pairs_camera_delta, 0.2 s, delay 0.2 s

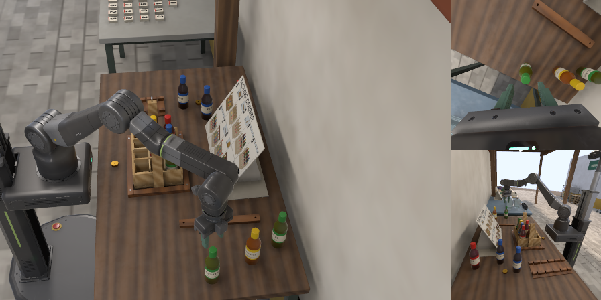R -38 267 1532, -4 70 71, 75 -45 49, 50. Base. Camera 1500, 4 -70 -71

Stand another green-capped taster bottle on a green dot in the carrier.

position x=+2 y=+11 z=+5 rotation rx=-0.3 ry=+0.2 rz=-0.2 | base forward=+0 left=+0 turn_left=+0.0
